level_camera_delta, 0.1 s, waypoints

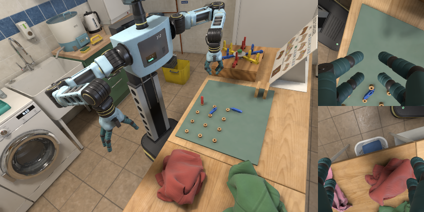R -255 518 418, 0 100 0, 72 0 69, 112, tips 19 -66 131, 19 66 131, -19 66 131, -19 -66 131. L 212 625 906, -1 100 1, 98 1 -18, 20, tips 18 18 131, 19 -19 131, -19 -18 131, -19 19 130. Base. Camera 776, -13 68 72, 98 19 0

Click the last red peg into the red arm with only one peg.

R500500501500500500500i500500500m500500500 L420530390498531499501t500500500m500500500r500500500
